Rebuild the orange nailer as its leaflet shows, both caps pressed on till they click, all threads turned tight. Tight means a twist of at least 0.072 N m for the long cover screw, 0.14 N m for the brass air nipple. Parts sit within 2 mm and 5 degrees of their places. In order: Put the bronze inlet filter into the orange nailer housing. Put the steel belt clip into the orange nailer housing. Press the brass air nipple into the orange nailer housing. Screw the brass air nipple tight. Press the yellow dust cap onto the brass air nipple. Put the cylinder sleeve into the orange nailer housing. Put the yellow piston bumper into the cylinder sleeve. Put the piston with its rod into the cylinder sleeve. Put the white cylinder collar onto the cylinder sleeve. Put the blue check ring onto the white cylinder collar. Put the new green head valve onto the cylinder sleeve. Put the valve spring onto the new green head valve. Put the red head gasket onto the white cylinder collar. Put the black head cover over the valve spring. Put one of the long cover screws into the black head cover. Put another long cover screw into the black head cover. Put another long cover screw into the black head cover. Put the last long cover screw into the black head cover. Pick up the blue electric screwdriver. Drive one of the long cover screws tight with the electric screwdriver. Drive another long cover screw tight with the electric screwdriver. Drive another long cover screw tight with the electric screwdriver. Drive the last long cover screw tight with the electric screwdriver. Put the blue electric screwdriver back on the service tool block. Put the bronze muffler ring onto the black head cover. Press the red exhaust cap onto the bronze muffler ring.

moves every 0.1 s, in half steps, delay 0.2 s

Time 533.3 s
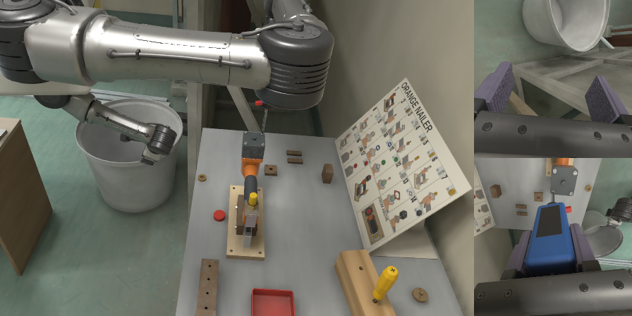C543 R530621455500600500403500476042e524567373 L443728506467572561527446580094e386658488

hold
hold
hold
hold
R500512498
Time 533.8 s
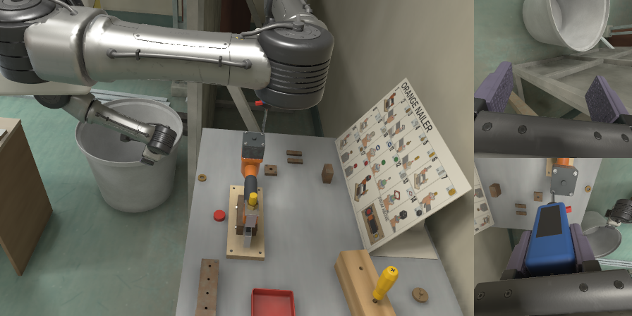C543 R530621455500600500403500475042e524567373 L443728506467572561527446580094e386658488

hold
R500510498
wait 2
R500508498500500500500
R500506500500496498500
R498506500500494498500
R500504500500492500500
hold
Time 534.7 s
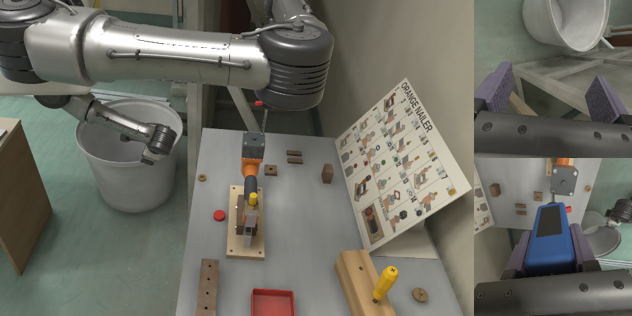C543 R530621454500600500403500474042e524567373 L443728506467572561527446580094e386658488

R500502498
R498494498
R500486500
R500478500
R500476500
